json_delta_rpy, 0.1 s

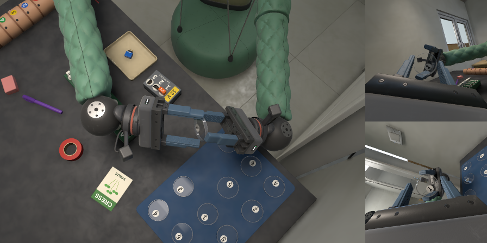R 878 42 230, -10 100 1, 53 6 -85, 72. L 865 60 226, 27 -81 51, -75 -51 -42, 58. Camera 1072 61 881, -30 -7 -95, -24 97 0

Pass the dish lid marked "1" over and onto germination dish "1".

{"right": {"position": {"x": 0.2, "y": -0.8, "z": 0.4}, "rotation": {"roll": 0.2, "pitch": -0.4, "yaw": 0.0}, "grip": 0.50}, "left": {"grip": 0.50}}
